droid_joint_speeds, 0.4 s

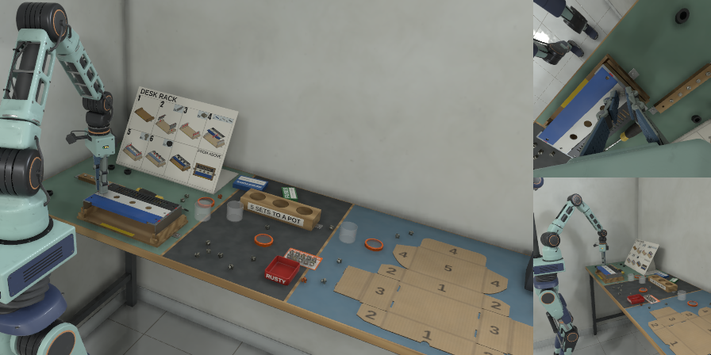R joints -23 35 -9 111 9 35 38, 473 125 90, 0 0 -100, 50 87 0, 17. Torso joints 426. Base. Camera -780 -921 962, 83 33 -45, 41 -91 9

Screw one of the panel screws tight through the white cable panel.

[0.41, -0.01, 0.50, 0.01, -0.49, -0.02, -1.58, 0.87, 0.000, 0.000, 0.000, 0.000]
